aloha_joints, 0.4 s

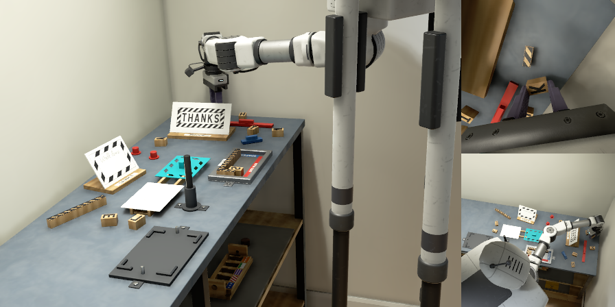R joints -33 83 92 58 95 85 73, 899 41 47, 0 1 -100, 99 -15 0, 35. Torso joints 669. Base. Camera -885 1020 681, 81 -46 -37, -52 -85 -6
[-0.569, 1.457, 1.612, 1.012, 1.654, 1.475, 1.274, 0.32, 0.669, 0.000, 0.000, 0.000]

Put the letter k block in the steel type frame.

[-0.852, 1.459, 1.613, 1.603, 1.684, 1.536, 0.792, 0.21, 0.670, 0.000, 0.000, 0.000]
